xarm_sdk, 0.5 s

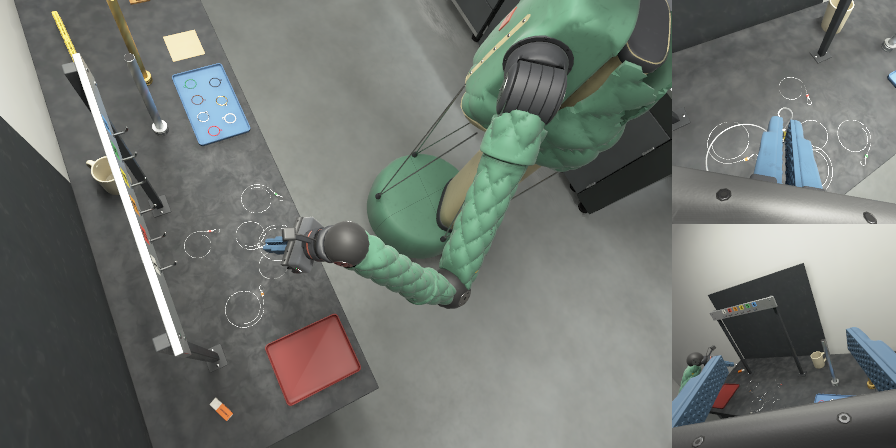R 684 -106 727, 37 93 -7, 92 -37 -12, 110. L 509 769 299, 72 9 -69, 8 -100 -5, 5. Camera 407 1018 1198, -2 -37 -93, -93 -33 15
right.set_servo_cartesian([684.1, -105.8, 726.9, -120.7, -81.8, 8.8])
right.set_gripper_position(850)
left.set_servo_cartesian([508.9, 769.3, 298.9, -175.9, -46.1, 1.3])
left.set_gripper_position(40)

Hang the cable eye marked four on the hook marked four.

right.set_servo_cartesian([684.1, -105.9, 726.7, -120.3, -81.9, 8.4])
left.set_servo_cartesian([577.5, 749.5, 413.3, -169.2, -59.4, 3.8])
left.set_gripper_position(3)
